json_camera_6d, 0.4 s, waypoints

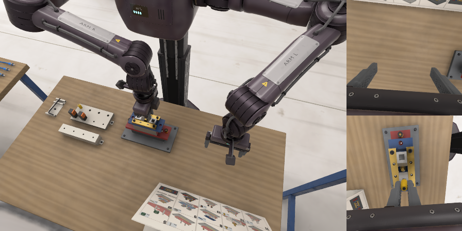R -92 -4 775, 2 49 87, 31 -83 46, 12. L 179 119 715, 3 49 87, -95 -25 17, 110. Base. Camera 857, -3 -49 -87
{"right": {"position": [-0.092, -0.004, 0.775], "rotation": [-0.951, -0.261, 0.169, 0.310, -0.833, 0.458], "gripper": 0.012}, "left": {"position": [0.179, 0.119, 0.715], "rotation": [-0.306, 0.833, -0.461, -0.952, -0.254, 0.173], "gripper": 0.110}, "base": [0.000, 0.000, 0.000]}

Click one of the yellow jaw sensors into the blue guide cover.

{"right": {"position": [-0.051, 0.020, 0.784], "rotation": [-0.951, -0.257, 0.174, 0.309, -0.832, 0.461], "gripper": 0.000}, "left": {"position": [0.179, 0.119, 0.714], "rotation": [-0.306, 0.833, -0.461, -0.952, -0.254, 0.173], "gripper": 0.110}, "base": [0.000, 0.000, 0.000]}
